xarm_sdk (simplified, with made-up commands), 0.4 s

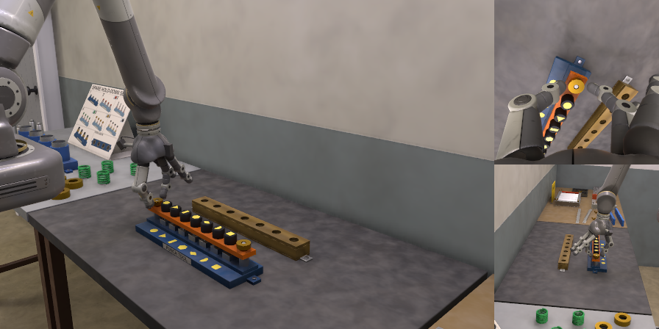R 469 99 944, 7 2 -100, 94 34 7, 38, tips 0 -32 175, 30 124 157, 0 30 178, -30 118 163. Camera -182 -915 1382, 67 69 -29, 71 -70 0
arm.set_servo_cartesian([469.2, 99.5, 944.3, 175.7, 0.2, 110.1])
arm.set_gripper_position(212)
arm.move_thumb(0.0, -31.6, 175.5)
arm.move_index(30.3, 124.4, 157.1)
arm.move_middle(0.0, 29.7, 178.0)
arm.move_ring(-30.3, 118.0, 162.8)

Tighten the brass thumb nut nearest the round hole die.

arm.set_servo_cartesian([469.8, 98.3, 941.2, 175.6, -0.2, 109.8])
arm.set_gripper_position(213)
arm.move_thumb(0.0, -31.7, 175.4)
arm.move_index(30.3, 124.5, 157.0)
arm.move_middle(0.0, 29.8, 178.0)
arm.move_ring(-30.3, 125.0, 156.8)
